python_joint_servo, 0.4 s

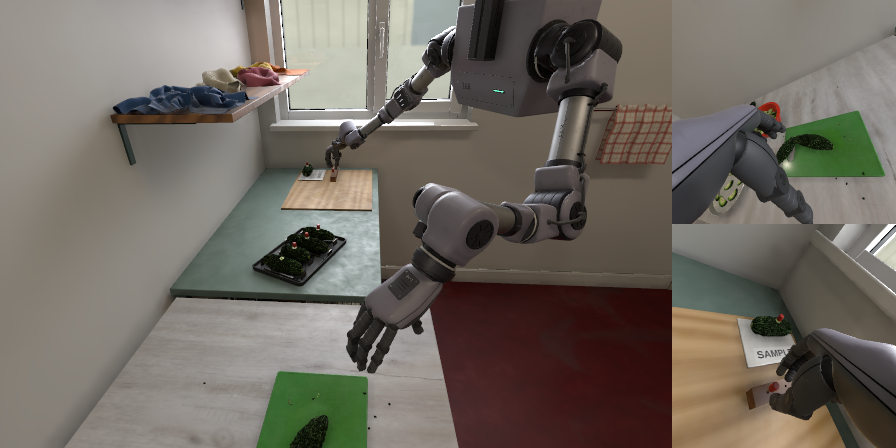R joints -25 57 57 30 -28 73, 207 -820 87, 0 1 -100, 31 -95 -1, 25, tips 15 27 125, 22 67 125, 5 67 126, -11 40 66, -27 38 59. L joints 23 24 88 24 -74 -1, 592 425 239, 0 0 -100, -100 0 0, 96, tips 15 12 123, 26 -105 124, 5 -106 125, -16 -106 122, -40 -102 103. Torso joints 585. Base. Camera 811 782 674, -31 -82 -47, -93 37 -3
right.servo_j([-0.434, 0.994, 0.987, 0.517, -0.493, 1.281])
right.gripper.move(0.025)
right.move_thumb(0.015, 0.027, 0.125)
right.move_index(0.022, 0.067, 0.125)
right.move_middle(0.005, 0.067, 0.126)
right.move_ring(-0.011, 0.040, 0.066)
right.move_little(-0.027, 0.038, 0.059)
left.servo_j([0.400, 0.412, 1.538, 0.415, -1.295, -0.014])
left.gripper.move(0.096)
left.move_thumb(0.015, 0.012, 0.123)
left.move_index(0.026, -0.105, 0.124)
left.move_middle(0.005, -0.106, 0.125)
left.move_ring(-0.016, -0.106, 0.122)
left.move_little(-0.040, -0.102, 0.103)
torso.move(0.585)
base.move(0.000, 0.000, 0.000)

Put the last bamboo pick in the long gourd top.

right.servo_j([-0.346, 0.940, 0.906, 0.496, -0.480, 1.203])
right.move_thumb(0.015, 0.026, 0.125)
right.move_ring(-0.012, 0.040, 0.066)
left.servo_j([0.400, 0.412, 1.538, 0.416, -1.295, -0.014])
